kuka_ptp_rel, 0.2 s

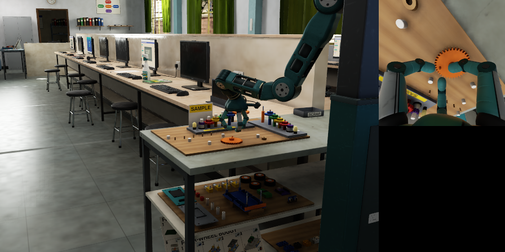R joints -32 19 83 -41 -109 -85, 445 146 823, 1 0 -100, -27 96 -1, 30, tips 0 -23 136, 20 11 137, -20 12 137. Torso joints 714. Base. Camera -960 968 1241, 89 -38 -24, -40 -92 0

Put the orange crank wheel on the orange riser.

PTP_REL {A1 -2.34, A2 -0.04, A3 -2.33, A4 0.88, A5 1.19, A6 2.18}
GRIP(29.4)
